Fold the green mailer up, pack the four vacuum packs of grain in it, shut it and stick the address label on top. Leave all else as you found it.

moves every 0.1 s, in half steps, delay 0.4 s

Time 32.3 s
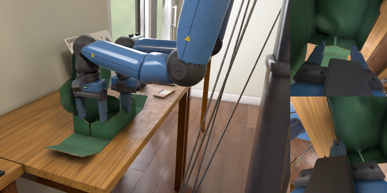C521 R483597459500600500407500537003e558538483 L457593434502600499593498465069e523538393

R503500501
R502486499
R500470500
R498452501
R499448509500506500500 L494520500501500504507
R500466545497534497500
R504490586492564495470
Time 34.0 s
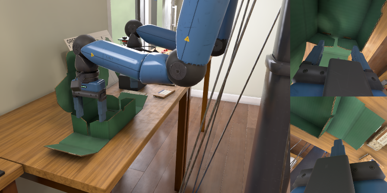C521 R489586497498599484478515596000e566539488 L455592435499600500594500465075e523538393

R488564536491526499500
R487550518493514498500
R489528506
hold
hold
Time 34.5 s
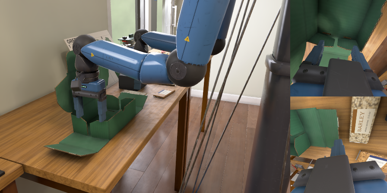C521 R490599520490596473529529591000e563539492 L455592435499600500594501465075e523538393

hold
hold
R496502501
hold
R494504502
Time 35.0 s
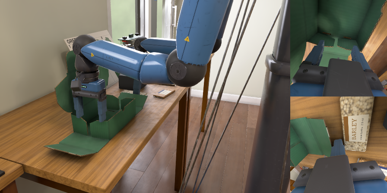C521 R489605522488595471535531588000e561539494 L455592435499600500594501465075e523538393

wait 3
R487508477491502503500
R476516453479502508500
R473514444474500510500
R473508440474500512500
R476496453492504512500
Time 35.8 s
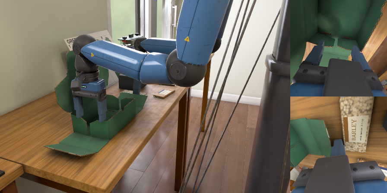C521 R489605522488595471535531588000e560539494 L455592435499600500594501465075e523538393

R480480475507510514510
R479472484516512515509
R479462491521512518522 L500522500502498499500
R478454491524512519500
R476452488526510518538
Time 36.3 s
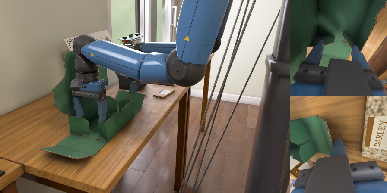C521 R484606511479588456533548581000e561539494 L455593434500600499593500464075e523538394

R473454480528510517500
R471460474528510517524
R468466467526508518500
R464472460526508518500
R462482454524508519500
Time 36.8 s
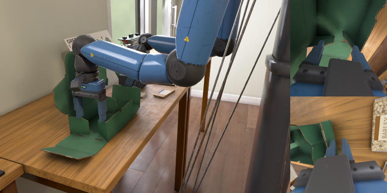C521 R479595507461589477534537586026e573540486 L455593434500600499594500465076e523538393

R464488449521506518500
R469494452515502512500
R476500458510500503503
R480510463506500498503
R484516468505500496503
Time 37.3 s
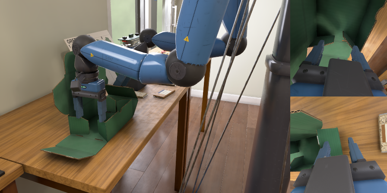C521 R471585498446584503537520591050e582539486 L455593434500600500594500465075e523538393

R489512481503500497503
hold
hold
hold
hold
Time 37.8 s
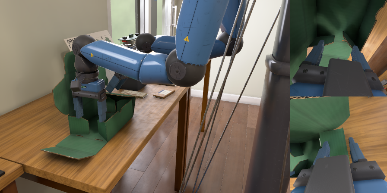C521 R466586486443581513537512592053e578539488 L455593434500600500594500465075e523538393

hold
R486504492502496499500 L499522498
R479506484504494499500 L499524496
R479510482 L500524494
R486514484503500497500 L499524492
R491510488
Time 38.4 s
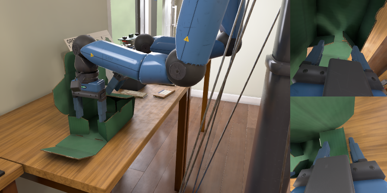C521 R465586485443581513537512592053e578539488 L455593434500600500594500465075e523538393

R493504494502500499500
hold
hold
hold
hold
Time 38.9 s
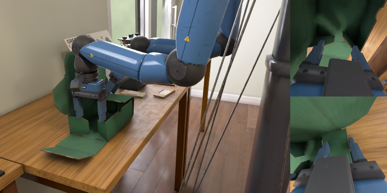C521 R462588481444582513535509593053e574539488 L455593434500600500594500465075e523538393

R499502503506500498507
R498500505509500497519
R497500503507500495500
hold
hold
R496506500502500499500
